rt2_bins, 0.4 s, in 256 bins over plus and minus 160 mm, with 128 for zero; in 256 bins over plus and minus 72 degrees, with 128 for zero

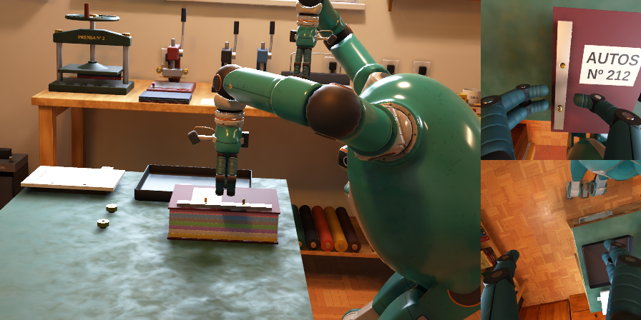R 308 -226 280, 0 0 -100, 0 100 0, 126, tips 0 -75 146, 12 74 147, -12 74 147. L 385 343 105, 1 0 -100, 22 -97 0, 33, tips 0 26 129, 12 -25 130, -12 -24 130. Base. Camera 69 1699 538, 20 -95 -25, -97 -22 5

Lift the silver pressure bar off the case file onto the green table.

0 128 128 128 128 128 128 0 128 128 128 128 128 128 128 128 128 128 127 114 128 128 128 187 128 128 128 128 128 128 128 128 128 128 128 128
